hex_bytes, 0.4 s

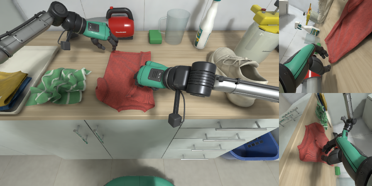R 24 364 317, -3 85 53, -94 -20 27, 10, tips 15 35 124, 24 60 125, 6 60 125, -10 40 67, -21 39 60. L -143 359 538, 12 90 42, -99 13 0, 32, tips 15 -23 124, 24 -70 125, 6 -71 126, -10 -40 66, -21 -39 59. Base. Head 0 46. Camera 1296, 0 79 61, 100 0 0

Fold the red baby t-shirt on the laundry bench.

88183E8927F97F0837E448008008008008008008008008008008008008008008008407AB8BC80680780DA88800800800800800800800800800800800800800800800800800800800800
